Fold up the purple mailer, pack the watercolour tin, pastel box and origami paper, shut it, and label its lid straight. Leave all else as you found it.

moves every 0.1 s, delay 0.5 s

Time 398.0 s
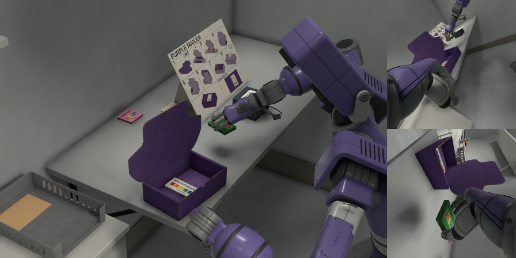C533 R525787694449571549428496431051t516512624i521580626m504577625r487571621e630728717 L505782551500598517504517402031t515476624i521430625m504430625r487430621e563758481

R467499458500498500500
R465500459
R464501460
R465503463
R467508467500499501500
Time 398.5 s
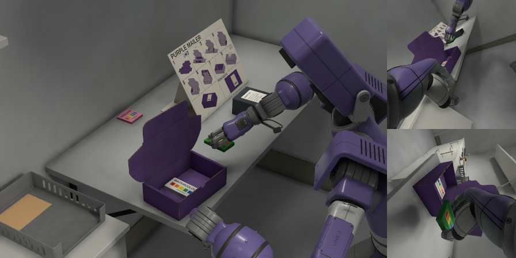C533 R516788670445570545434495425051t516512624i521580626m504577625r487571621e614748716 L505782551500598517504517402031t515476624i521430625m504430625r487430621e563758481

R471519474
R476527482
R484531490
R491529498
R497525501e504507497
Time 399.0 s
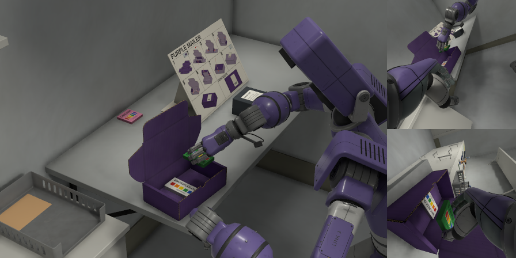C533 R499789651445571544434495425051t516512624i521580626m504577625r487571621e588766703 L505782551500599517504517402031t515476624i521430625m504430625r487430621e563758481

R499520501
R500517501
R500516500t501511499i499492499m500497499
R500509500t500504500i500497500m500499500
Rt500499500i500501500m500501500r500501500
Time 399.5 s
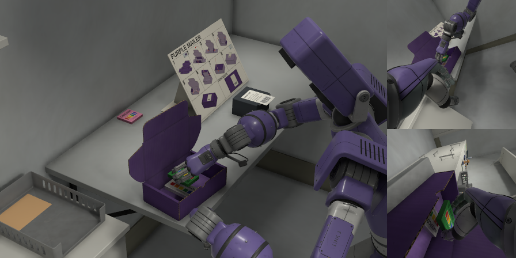C533 R489802645444571543435495424051t516512624i521580626m504577625r487571621e584773695 L505782551500598517504517402031t515476624i521430625m504430625r487430621e563758481

Rt500499500i500501500m500502500r500502500
Rt500498500i500502500m500503500r500503500
Rt500498500i500502500m500503500r500503500
Rt500495500i500505500m500507500r500507500
Rt500491500i500510500m500512500r500516501
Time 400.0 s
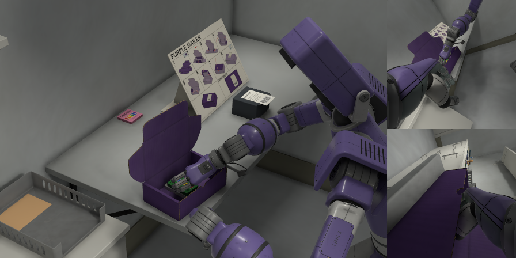C533 R489809645444570543435495424053t516511624i521581626m504577625r487572621e585775694 L505782551500598517504517402031t515476624i521430625m504430625r487430621e563758481

Ri500510500m500512500r500517500
Rr500512500
Rt499498500
hold
hold
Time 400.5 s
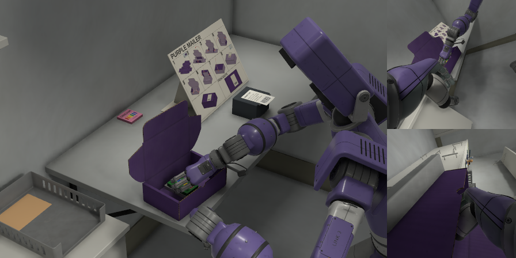C533 R489809645444570543435495424071t516503625i521590626m504588625r487585622e585775694 L505782551500598517504517402031t515476624i521430625m504430625r487430621e563758481

R500501500
hold
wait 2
R501486500
R503471501
R508460504
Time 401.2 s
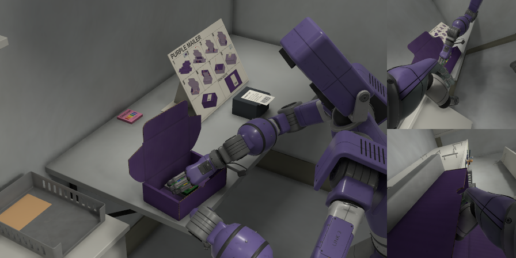C533 R489810645444570543435495424079t515500625i521594626m504593625r487593622e585776694 L505782551500598517504517402031t515476624i521430625m504430625r487430621e563758481

R516458507
R525464517
R531476526
R535487535500501499500
R536497539499501499500r500501500e548469529
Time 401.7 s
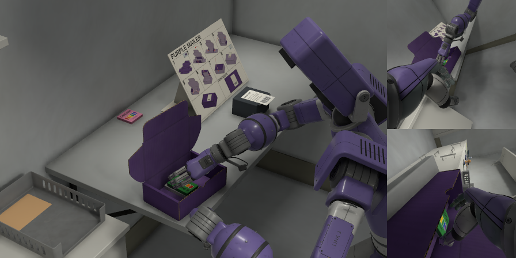C533 R492797646444570543435495424079t515500625i521594626m504593625r487593622e585772697 L505782551500598517504517402031t515476624i521430625m504430625r487430621e563758481

R537501543498503499500e553463527
R535502543497505498500m500501500r500501500e550459521
R532502544496506497500
R530500547495508497500t500499500i500501500m500502500r500501500
R525499547494510497500
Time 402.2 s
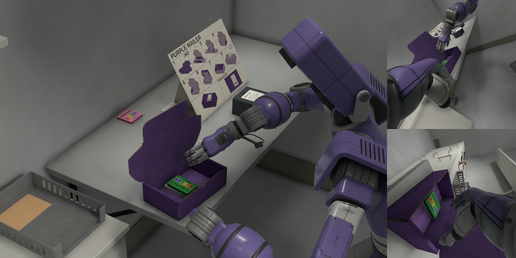C533 R509788662444571543434494425079t515500625i521594626m504593625r487594622e601759710 L505782551500598518504518402031t515476624i521430625m504430625r487430621e563758481

R520499548493511496500t500498500i500502500m500502500r500502500
R512498546492512496500
R504498545491514495500t500498500i500502500m500502500r500502500
R497499543490515495500
R492500541490515495500t500498500i500502500m500502500r500502500
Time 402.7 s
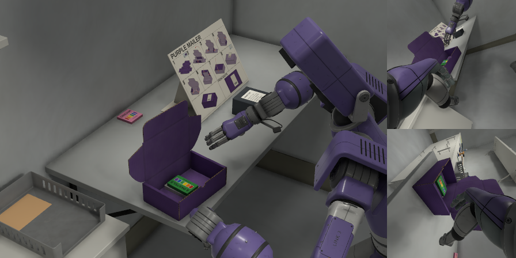C533 R524789683453576544425491434081t515499625i521594626m504595625r487595622e625735718 L505782551500598518504518402031t515476624i521430625m504430625r487430621e563758481

R485499538491515495500
R480499536491516494500t500498500i500502500m500502500r500502500
R472500533490516494500
R466501530490516495500t500498500i500502500m500502500r500502500
R459501525490516496500e454539495
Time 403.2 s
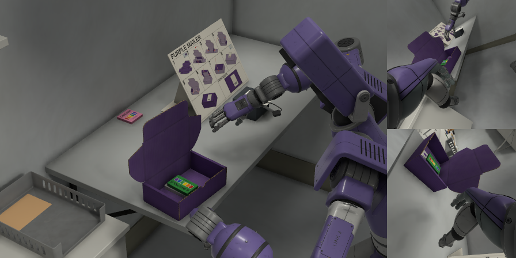C533 R526789708471588539410489458087t515496624i521598626m504598625r487598622e631726717 L505782551500598517504517402031t515476624i521430625m504430625r487430621e563758481

R452501521490516495500t500498500i500501500m500502500r500502500e442537489
R447501516491515495500e434528483
R449502512492514495500e435517479
R466502506496509497500e457507485
R487500502
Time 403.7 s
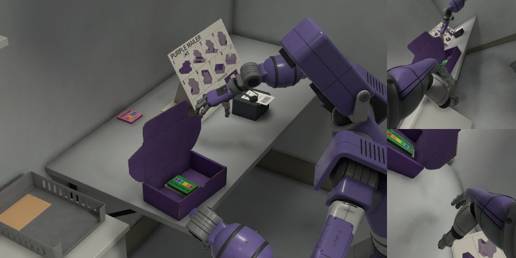C533 R509789724490596526401493488093t514493624i521601626m504600625r487600622e615744717 L505782551500598517504517402031t515476624i521430625m504430625r487430621e563758481

R499499501501501501500
hold
B501500500
B507500500
B519499500
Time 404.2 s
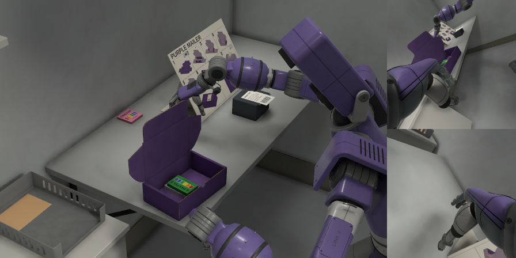C533 R493790728500599517400499504094t514492624i521601626m504601625r487601622e590752710 L505782551500598517504517402031t515476624i521430625m504430625r487430621e563758481

B532499500
B544498501
B554498501
B562498501
B565498500
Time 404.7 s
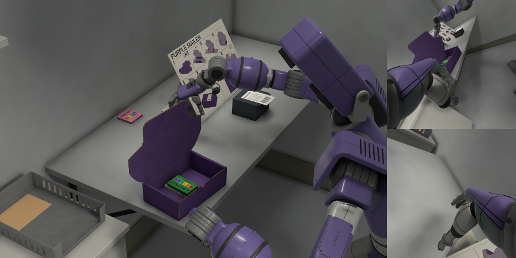C533 R489789729498598517400498505094t514492624i521601626m504601625r487601622e587752711 L501782552499598518504518402031t515476624i521430625m504430625r487430621e560758482

B564497500
B561497501
B556498501
B549499501
B539499500
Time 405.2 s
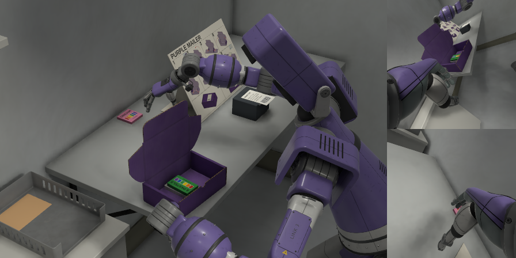C533 R458790736499598517400498504094t514492624i521601626m504601625r487601622e559752718 L471782560500598517504517402031t515476624i521430625m504430625r487430621e532758489

B525499500
B511499500
hold
hold
hold
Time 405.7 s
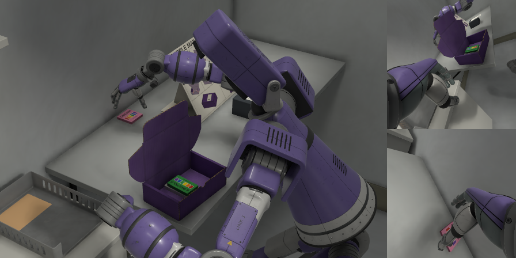C533 R432790743499599517400499504094t514492624i521601626m504601625r487601622e532752725 L445783566500598517505517402031t515476624i521430625m504430625r487430621e505758496

hold
hold
hold
R502507510498507501500
R504516519495515501500
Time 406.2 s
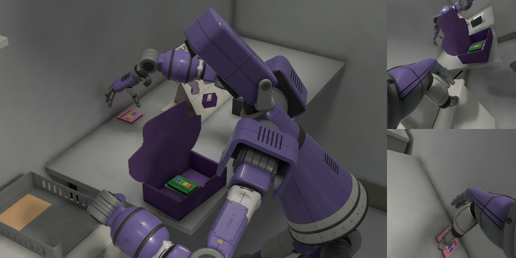C533 R432790743499598517400498504094t514492624i521601626m504601625r487601622e530752726 L445782566500598517505517402031t515476624i521430625m504430625r487430621e503758497

R505521524494518502500
R505521525495518502500
R504520525495519502500
R504520525494519502500
R503519524495518502500
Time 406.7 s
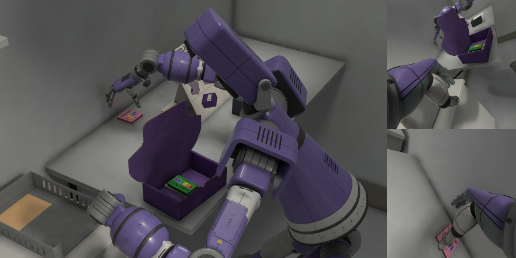C533 R433793747500599514401498515094t514492624i521601626m504601625r487601622e530753726 L445782566500598517505517402031t515476624i521430625m504430625r487430621e503758497

R502517522495517501500
R501511513497511501500
hold
R500500502
Rm499502500
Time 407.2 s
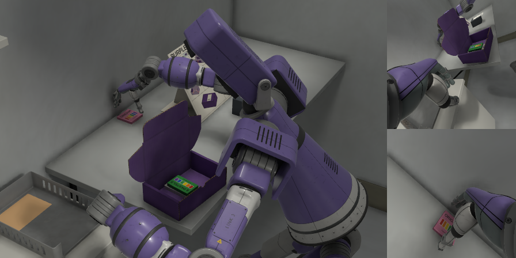C533 R435805761499600503413498549094t514492624i521601626m504601625r487601622e528756724 L445782566500598517505517402031t515476624i521430625m504430625r487430621e503758497

hold
R499501501
R498507502m499503499
R497515503
R497519502m499504499
R497519502499500499500t501503500i500498500m500501499r500498500
R497513501t501508500i500492500m500494499r500493500
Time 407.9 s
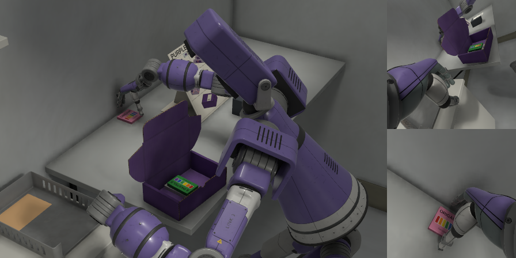C533 R435806763498600501416498555094t514492624i521601626m504600626r487601622e527757723 L445782566500598517505517402031t515476624i521430625m504430625r487430621e503758497

R498506501499500498500t500512500i500489500m501490499r500489500
R498502500t500511500i500490500m501502500r500489500
Ri500495500m500501500
Rt500504500i499501500m500498499r500496500
Rt500509501i499498501m500494499
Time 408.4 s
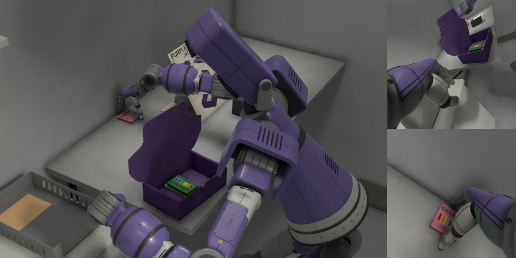C533 R435813764497600502417496556085t515496625i521597626m503594626r487599622e526760721 L445782566500598518505518402031t515476624i521430625m504430625r487430621e503758497

Rt500513501i500495501m500494499
R499499499i500495500
R501492497t500514500i500494500m501494499
R502484495
R504479495
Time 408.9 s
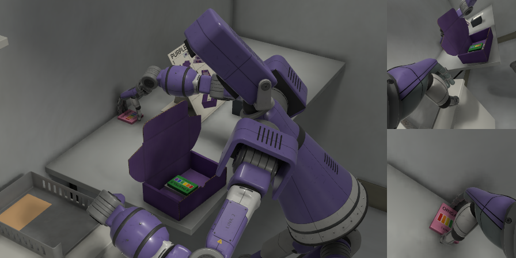C533 R435814764498600502417497556072t515503624i521591626m504589626r487588622e525759721 L445782566500598517505517402031t515476624i521430625m504430625r487430621e503758497

R503479495
R502488497
hold
hold
R500500500
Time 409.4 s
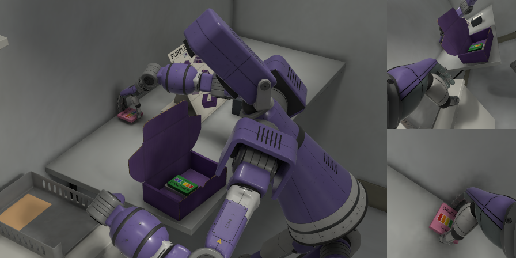C533 R436807762498600501417498556071t516504625i521589626m504589625r487588622e527758722 L445782566500598517505517402031t515476624i521430625m504430625r487430621e503758497

R500498498500499500500
R502494491500493500500
R504491483500486500500
R504488478500482500500e514493508
R504488478500482500500
R504487478499482500500
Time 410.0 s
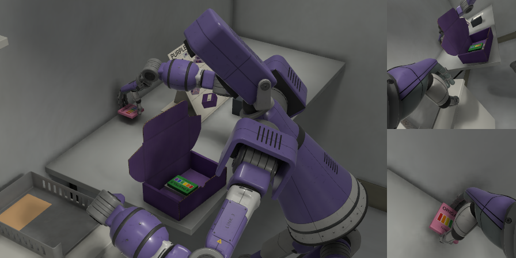C533 R436805761499600501417498556071t516504625i521589626m504589625r487588622e528757723 L445782566500598517505517402031t515476624i521430625m504430625r487430621e503758497

R504488478499483500500
R505487478499483500500t498514500r501498500
R505488478500482500500
R504487479500482500500
R504488479499482500500
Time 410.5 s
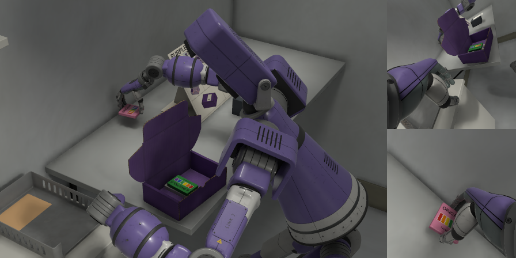C533 R438800752498600501405498532071t516504625i521589626m504589625r487588622e535754727 L445782566500598517505517402031t515476624i521430625m504430625r487430621e503758497

R504488478499483500500
R504488478500483499500
R504487479500482499500t500513500
R504487478499482500500
R504488478499483500500
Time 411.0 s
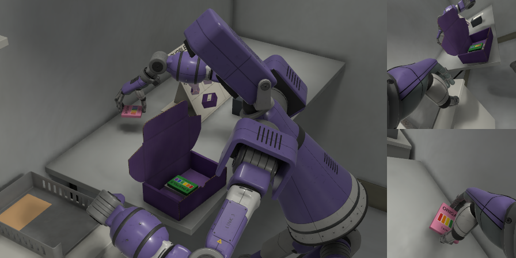C533 R440793739498600500400498497071t515504625i521589626m504589625r488588622e538753728 L445782566500598517505517402031t515476624i521430625m504430625r487430621e503758497

R504489480500484500500
R502493487500489500500
hold
hold
Rt501514500r500498500
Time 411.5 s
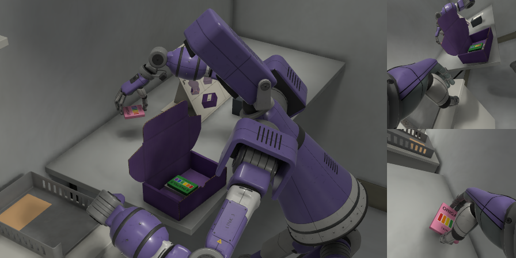C533 R442786728498600500406498466071t515504625i521589626m504589625r488588622e537752728 L445782566500598517505517402031t515476624i521430625m504430625r487430621e503758497

B499500499
B495503492
B487510479
B477517463
B469524450
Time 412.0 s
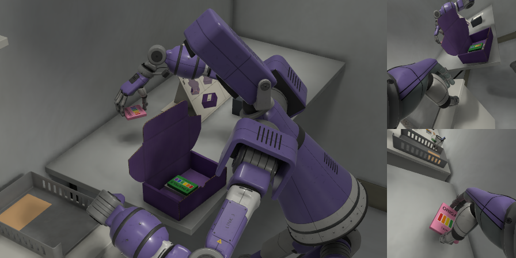C533 R443785724498600499410498457071t515504625i521589626m504589625r488588622e536751728 L445782566500598517505517402031t515476624i521430625m504430625r487430621e503758497

B463529439
B459532432
B456534427
B456535426
B458534429
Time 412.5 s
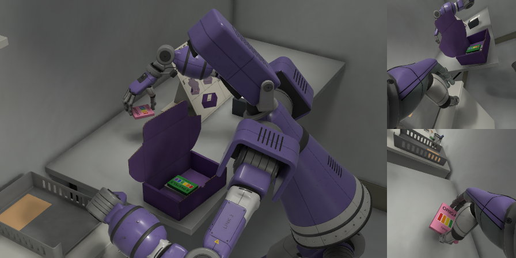C533 R462785728498600499406498466071t516504625i521589626m504589625r488588622e555751722 L449782570502599517495517402031t515476624i521430625m504430625r487430621e499758495

B461531435
B467526445
B476519459
B485511474
B493504488
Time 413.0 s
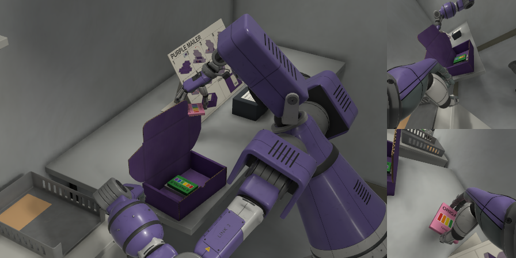C533 R509785727498600500401498489071t516504625i521589626m504589625r488588622e602751698 L459782577505599516472517405031t515476624i521430625m504430625r487430621e490758493

hold
hold
hold
hold
hold
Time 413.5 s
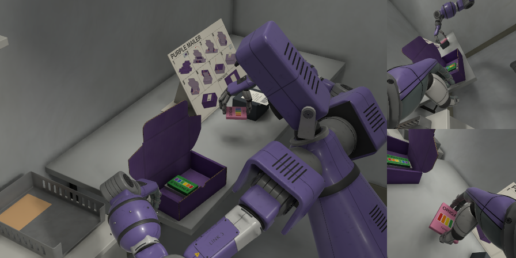C533 R539784721498600501400498505071t516504625i521589626m504589625r488588622e623751681 L467782581508598516458517411031t515476624i521430625m504430625r487430621e485758492

hold
hold
R495501478500493500500
R490502456500487500500
R487502446500484500500
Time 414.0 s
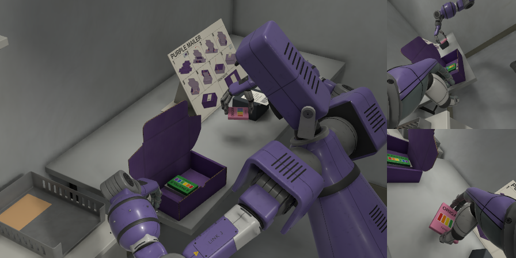C533 R539785721498600500400498504071t516504625i521589626m504589625r488588622e623751681 L467782581508598516458517411031t515476624i521430625m504430625r487430621e485758493

R486502447500484500500
R484503448499483500500
R482503448499482500500
R479503450499482500500
R476502452500482500500
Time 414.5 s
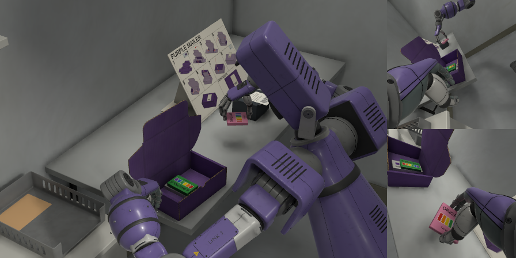C533 R536785707498600501401498490071t516504625i521589626m504589625r488588622e625753680 L467782581508598515458517411031t515476624i521430625m504430625r487430621e485758493

R473502453500482500500e467508500
R470501454499482500500e462507499
R467500456499482500500
R465500458500483500500
R463500459500486500500
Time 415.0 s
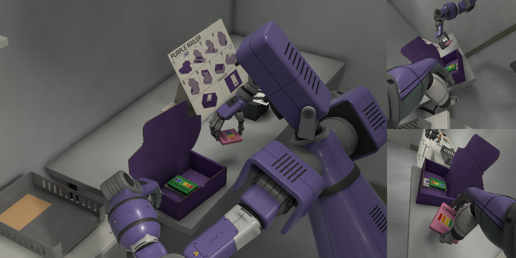C533 R525787681498600500409498459071t516504625i521589626m504589625r488588622e617758680 L467782581508598515458517411031t515476624i521430625m504430625r487430621e485758493

R464502461500489500500
R465507465500491500500
R467514470500492500500
R472522479500494501500
R479527488500497501500
